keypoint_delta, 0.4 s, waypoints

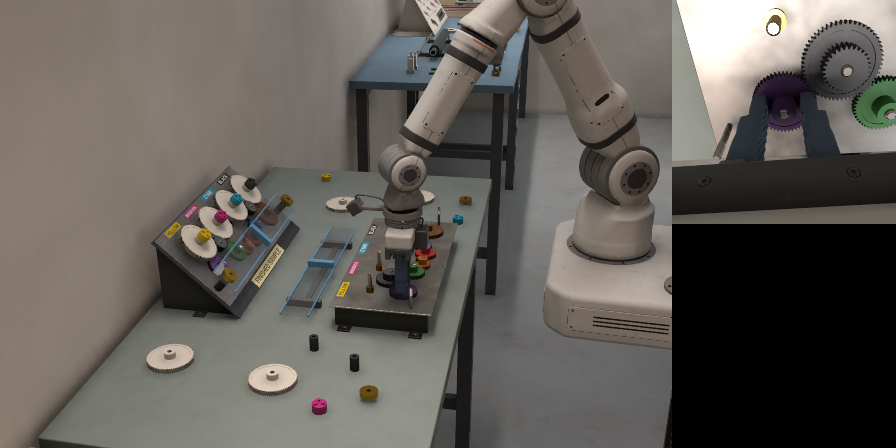R 96 754 1418, 0 100 0, 21 0 98, 25. Base. Camera 823, -1 41 91, 100 3 0

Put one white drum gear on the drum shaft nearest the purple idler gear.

R497485497498501494501501507
